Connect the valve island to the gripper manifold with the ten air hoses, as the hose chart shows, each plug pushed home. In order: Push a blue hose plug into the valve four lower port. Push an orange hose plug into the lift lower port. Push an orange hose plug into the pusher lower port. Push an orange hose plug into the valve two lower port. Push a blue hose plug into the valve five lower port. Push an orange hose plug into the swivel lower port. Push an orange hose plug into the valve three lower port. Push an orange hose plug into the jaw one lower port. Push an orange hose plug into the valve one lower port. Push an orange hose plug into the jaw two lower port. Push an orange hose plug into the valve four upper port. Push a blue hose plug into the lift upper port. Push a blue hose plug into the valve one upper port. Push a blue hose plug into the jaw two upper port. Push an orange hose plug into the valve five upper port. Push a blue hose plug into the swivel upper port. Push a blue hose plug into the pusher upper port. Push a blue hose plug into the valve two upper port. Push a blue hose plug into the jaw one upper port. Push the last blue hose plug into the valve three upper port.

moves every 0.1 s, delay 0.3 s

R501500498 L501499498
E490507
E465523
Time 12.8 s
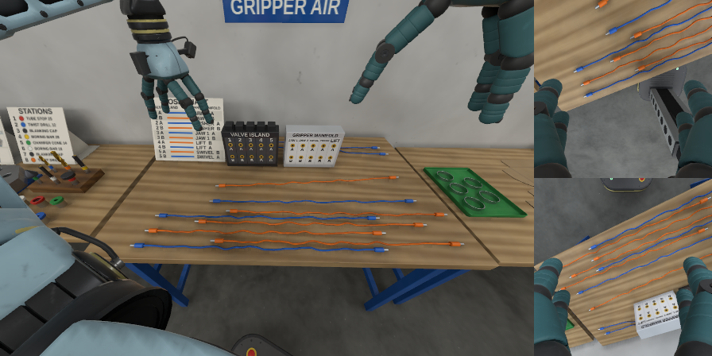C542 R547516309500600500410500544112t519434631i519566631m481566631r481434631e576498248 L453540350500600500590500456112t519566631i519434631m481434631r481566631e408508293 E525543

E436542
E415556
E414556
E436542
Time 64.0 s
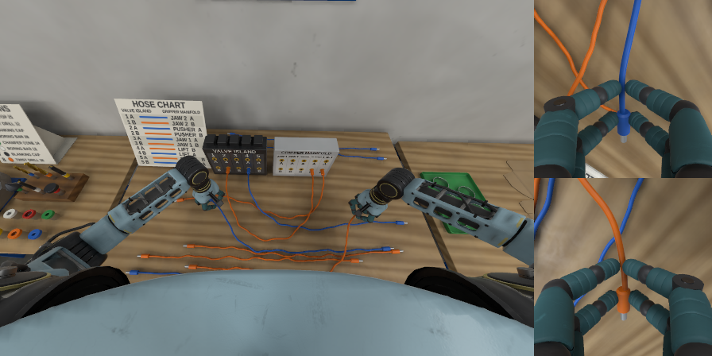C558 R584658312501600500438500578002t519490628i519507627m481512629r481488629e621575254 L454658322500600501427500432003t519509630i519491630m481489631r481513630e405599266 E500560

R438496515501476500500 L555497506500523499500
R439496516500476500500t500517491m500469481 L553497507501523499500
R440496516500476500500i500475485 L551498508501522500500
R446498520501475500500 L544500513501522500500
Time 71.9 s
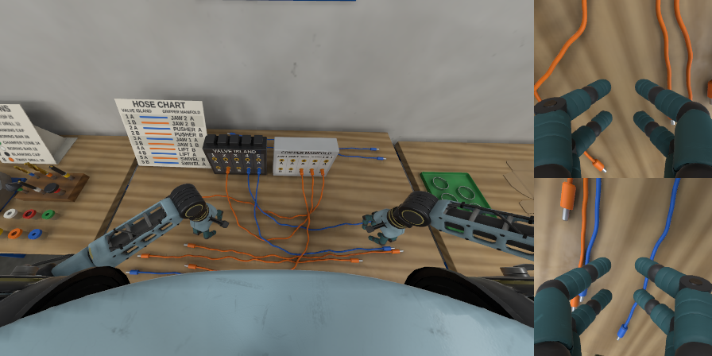C558 R600659289500600500476500597022t519481631i519519631m481519631r481480631e629548244 L449659296500600500468500405022t519519632i519481631m481481631r481519631e391593243 E500560

R524516482500506499500 L479518481500492500500
R513510490 L488511489
R505504495500502500500
R501501498
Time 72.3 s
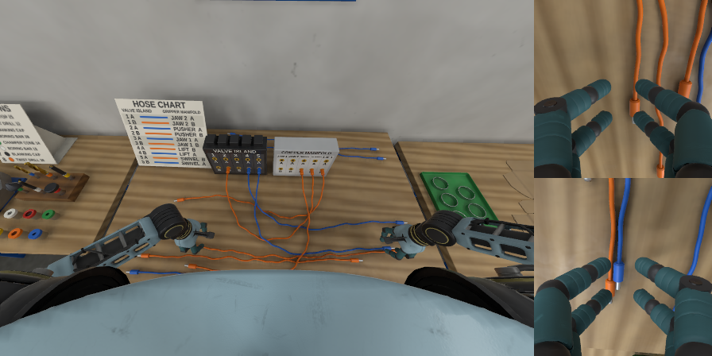C558 R614666280500600500492500600022t519481631i519519631m481519631r481480631e629545244 L438666286501600501486501401022t519519632i519481631m481481631r481519631e385584236 E500560

L499500499
hold
hold
hold
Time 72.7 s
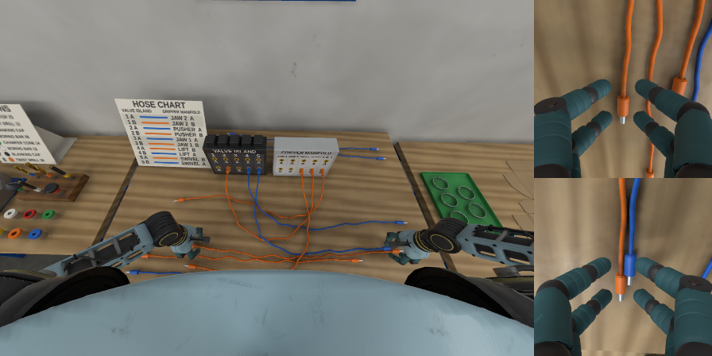C558 R616668278500600500494500600022t519481631i519519631m481519631r481480631e629545243 L436668284501600500489501401022t519519632i519481631m481481631r481519631e384583235 E500560

hold
R499500500
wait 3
R503502497499500503500 L500510499500501500500
R506504496499501507500 L500519499
R510506494499501510500 L500525499
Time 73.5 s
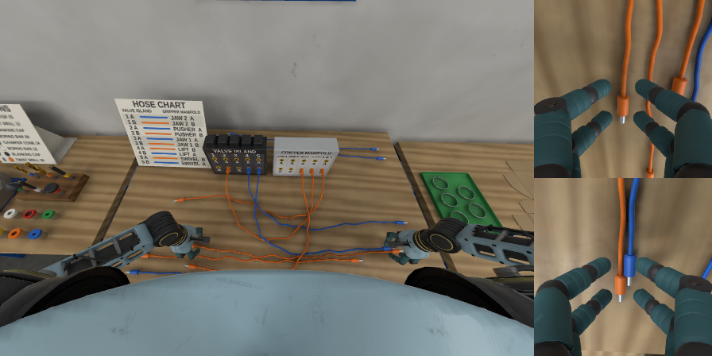C558 R616668278500600500494500600022t519481631i519519631m481519631r481480631e629546243 L436668284501600500489500401022t519519632i519481631m481481631r481519631e384583235 E500560

R512507494500502512500 L500523499500501500500
R511508495500502511500 L500516499
R508508497500501510500
R504508498500501508500
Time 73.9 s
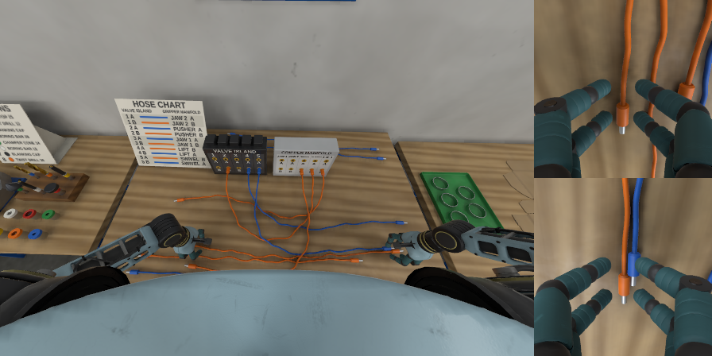C558 R618670276491600499495501600022t519481631i519519631m481519631r481480631e629546243 L436674284500600500488500401022t519519632i519481631m481481631r481519631e387587235 E500560

R501507499500501507500
R499505496500504504500
R498504493500508502500
R496502489500511500500
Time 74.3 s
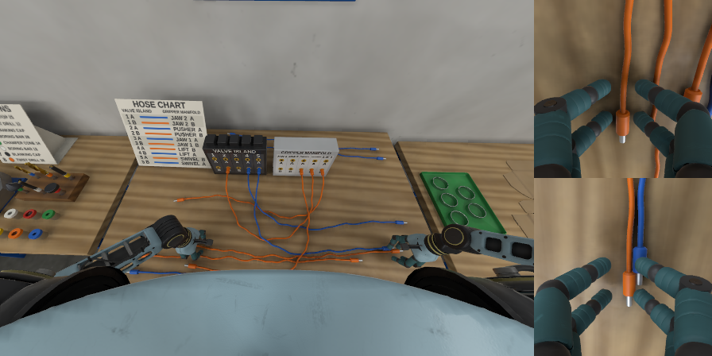C558 R620672276481598499497501600022t519481631i519519631m481519631r481480631e628549243 L436676284500600500487500401022t519519631i519481631m481481631r481519631e387588235 E500560

R494501487500513500500 Lt499501500
R490501487500513500500
R488501487500512499500 Li500501500r500501500
R489503490498509494500 Li500500499
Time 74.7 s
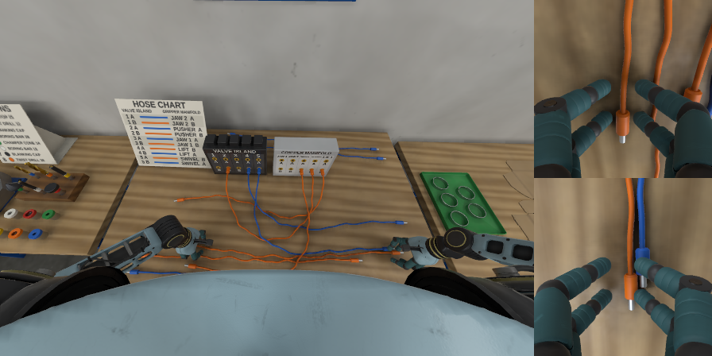C558 R619673273479598501507500600022t519481631i519519631m481520631r481480631e629549243 L436676284500600500487500401022t519519631i519481631m481481631r481519631e387588235 E500560

R490505493497505488500
R493507498497502485500
R495508502498501484500
R498506503499500487500 Li500500501
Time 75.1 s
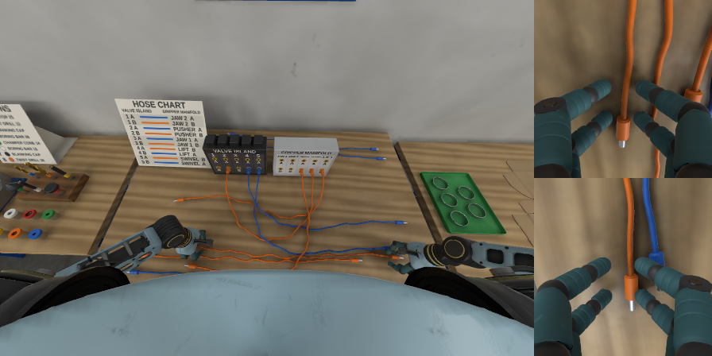C558 R617674270483598503518501598022t519481631i519519631m481520631r481480631e629547243 L436676284500600500487500401022t518519631i519481631m481481631r481519631e387588235 E500560

hold
Rr500501500 Lt501500499
Lt501500500
hold
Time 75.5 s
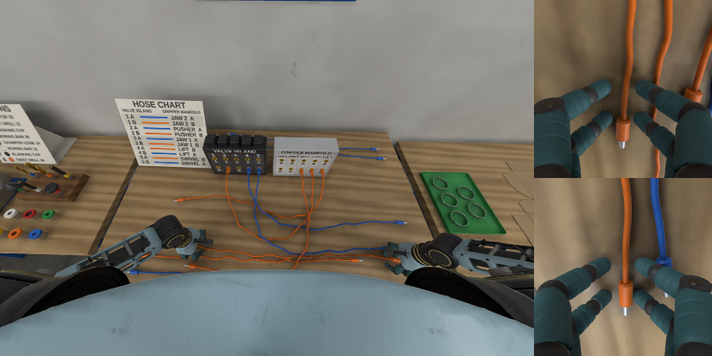C558 R616676270500600499519501598022t519481631i519519631m481518631r481480631e629551243 L436676284501600500487500401022t518519631i519481631m481481631r481519631e388588235 E500560

Ri500501500
R500501500
R499498500t500500499m500501500 L498498499
R497495500r500501499 L497495499500501500500
R496498501r500501500 L494498500500502500500t499500500
R494503501r500500499 L492503500500503500500
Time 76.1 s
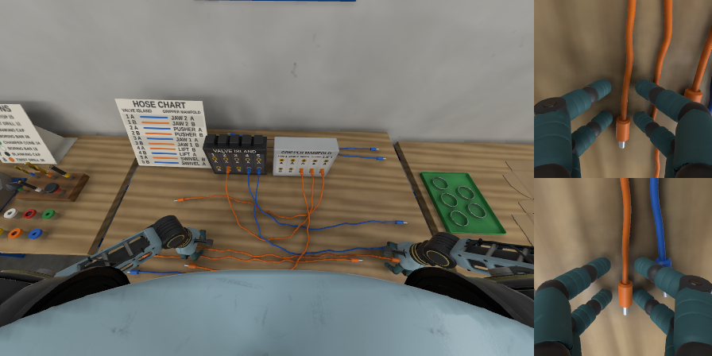C558 R616676270500600500519500598022t519481631i519519631m481519631r481481631e629551243 L436676284500600500487500401022t519519631i519481631m481481631r481519631e387588235 E500560

R495505501t500500501r500499500 L494505499
hold
hold
Lr500500501
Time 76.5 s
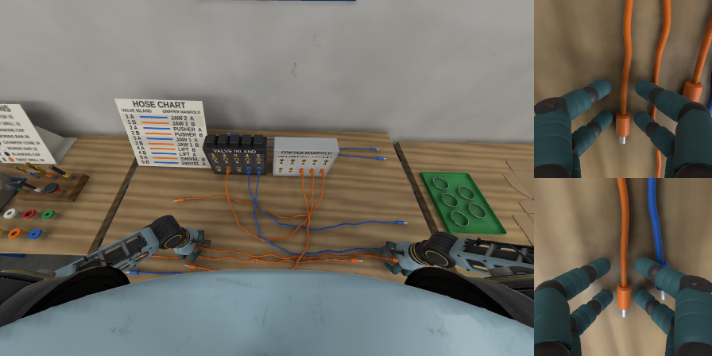C558 R614676271500600500519500598022t519481631i519519631m481519631r481481631e629551243 L434676284501600500485500401022t518519631i519481631m481481631r481519631e386587235 E500560

hold
Rt500501500i500500501m500499500r500501500 Lt501499500i500502499m500501500r500499500
Rt500505500i500496500m500495500r500504500 Lt501495500i500506500m500505500r500495500
hold
Rt500505500i500495500m500495500r500504500 Lt500495500i500505500m500505500r500495500
Rt500505500i500495500m500495500r500504500 Lt500495500i500505500m500505500r500495500
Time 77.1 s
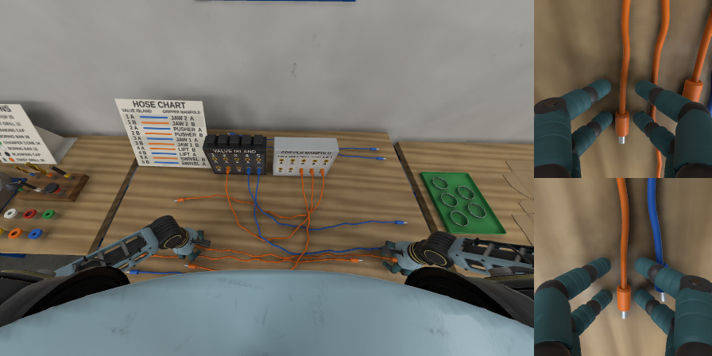C558 R614676271500600500518500598021t519481631i519519631m481519631r481481631e629551243 L434676284500600500484500401021t519518631i519481631m481481631r481518631e386587235 E500560

Rt500505500i500495500r500504500 Lt500495500i500505500m500505500r500495500
Ri500495500m500501500r500499500 Lm500503500r500498500
Rt500504498i500493497m500492497r500508497 L499503500t500491496i500514494m500516494r500485494
Rt500514494i500480490m500477490r500522490 Lt500489495i500518491m500521491r500480491
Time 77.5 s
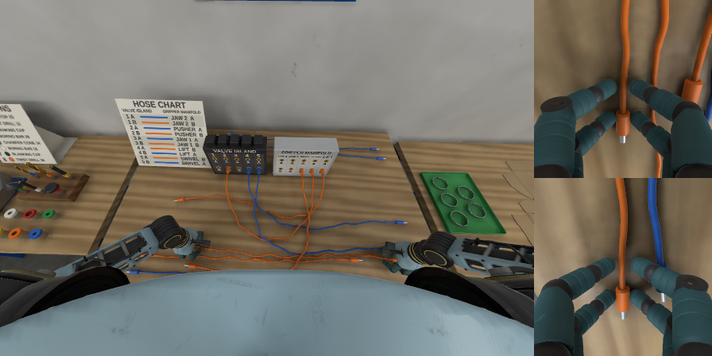C558 R614676271500600500518500598013t519486631i519515631m481514631r481485631e629551243 L434676284500600500484500401010t519513631i519487631m481485631r481515631e386587235 E500560

Rt500520489i500471482m500467481r500533482 Li500516492m500519492r500481492
hold
R498496501r500531482 L500497500i500516492m500518492
R495487505500499500500i500473483r500530482 L501490502499501500500
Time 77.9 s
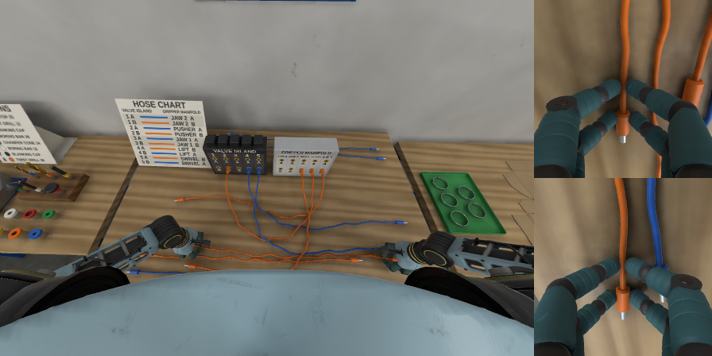C558 R614676271500600500518500598003t519490630i519509630m481513630r481487630e629552243 L434676284500600501484501401003t519510631i519491631m481487631r481513631e386587235 E500560

R487481517500495500500r500530483 L504483511500504500500
R477479530500490500500i500474484m500470483 L508480524500508500500r500483492
R467481541500487500500t500518490r500529483 L513480535500511500500
R462483547500485500500 L516481542500514500500i500515493r500483493
